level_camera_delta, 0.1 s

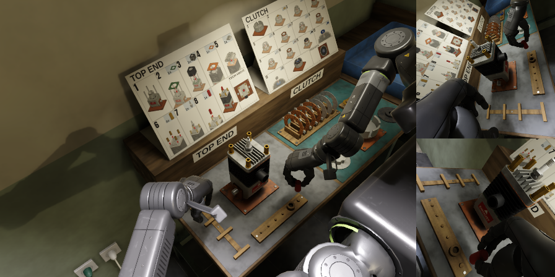R 195 827 577, 6 100 -3, -93 7 36, 12, tips 16 32 124, 24 60 125, 7 58 125, -10 41 59, -21 39 53. L -81 695 419, 0 100 0, -37 0 -93, 20, tips 15 -22 124, 15 -71 125, 6 -44 74, -10 -40 66, -21 -39 60. Base. Camera 1787, -7 72 69, 100 10 0

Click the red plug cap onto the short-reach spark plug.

R491437503498500494488t501513496i499493498m499492497r500500498l500501498 L499500500500500500499t500500500i499501500m500500500r500500500l500500500 B500500500
